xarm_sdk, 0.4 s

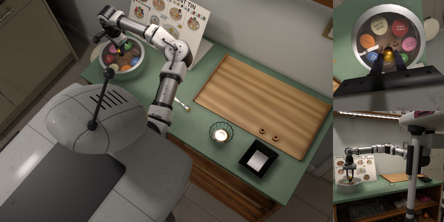R 602 461 114, 0 0 -100, 16 99 0, 31. Base. Camera 45 -337 1312, 31 32 -89, 58 -81 -9
arm.set_servo_cartesian([602.1, 461.1, 114.5, 179.9, 0.3, 170.6])
arm.set_gripper_position(237)
base.move(0.0, 0.0, 0.0)

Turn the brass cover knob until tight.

arm.set_servo_cartesian([601.4, 460.4, 114.5, 179.9, 0.3, 170.6])
arm.set_gripper_position(314)
base.move(-0.2, 0.0, 0.0)
